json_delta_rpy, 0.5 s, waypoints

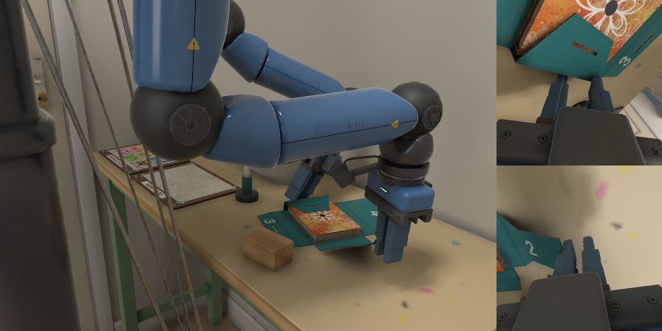R 346 -265 61, 2 5 -100, -31 -95 -5, 12. L 419 24 30, -49 15 -86, -87 -17 47, 28. Base. Camera -168 -605 410, 55 76 -34, 81 -59 0

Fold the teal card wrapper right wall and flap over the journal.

{"right": {"position": {"x": 24.1, "y": 68.1, "z": 48.4}, "rotation": {"roll": 5.9, "pitch": -1.8, "yaw": -0.1}}, "left": {"position": {"x": 0.4, "y": 1.3, "z": -7.8}, "rotation": {"roll": 0.3, "pitch": -1.0, "yaw": -0.1}, "grip": 0.28}, "base": {"forward": 0.0, "left": 0.1, "turn_left": 0.0}}
